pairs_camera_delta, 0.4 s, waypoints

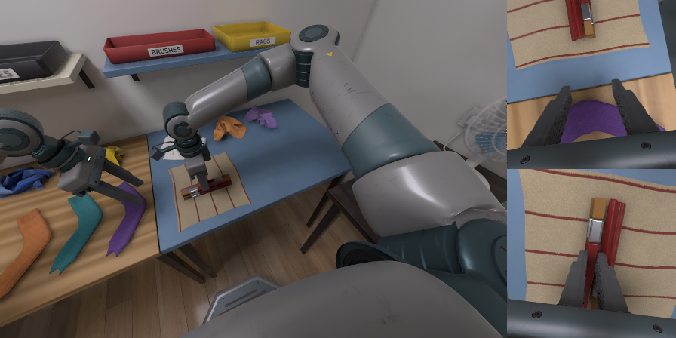R -172 55 596, 0 65 76, -39 -70 60, 13. L -348 67 508, 31 51 80, 38 70 -60, 59. Base. Head -23 49. Camera 530, 0 -65 -76

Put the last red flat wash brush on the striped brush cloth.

R: position x=+0 y=-1 z=-2 rotation rx=+0.5 ry=+0.1 rz=+0.0 grip=+15 | L: position x=+0 y=+0 z=+0 rotation rx=+0.0 ry=+0.0 rz=+0.0
